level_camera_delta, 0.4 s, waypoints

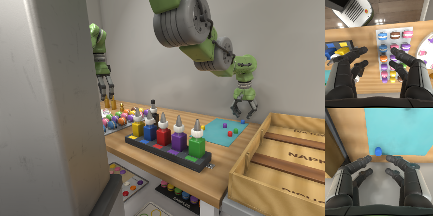R 404 260 814, 16 96 21, -80 0 60, 32, tips 18 -24 146, 18 24 146, -18 24 147, -18 -23 147. L -273 124 743, 0 100 0, -70 0 72, 52, tips 19 34 146, 18 -34 146, -18 -34 146, -18 34 146. Base. Camera 1170, -1 25 97, 100 4 0

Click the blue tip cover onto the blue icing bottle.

R501522500500500500489t500506500i500494500m500492500r500508500 L500500500500500500501t500501500i500500500m500500500r500501500 B500500500
